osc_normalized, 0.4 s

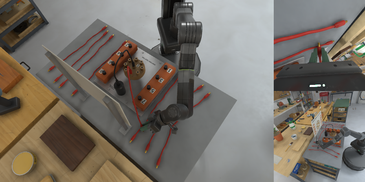R 732 -389 32, 0 -73 -68, 78 -43 45, 14. Base. Camera 970 -370 981, -43 -2 -90, 17 98 -10

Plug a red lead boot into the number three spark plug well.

[0.002, 0.000, 0.055, 0.000, 0.000, 0.000, 1.00, 0.000, 0.000, 0.000]
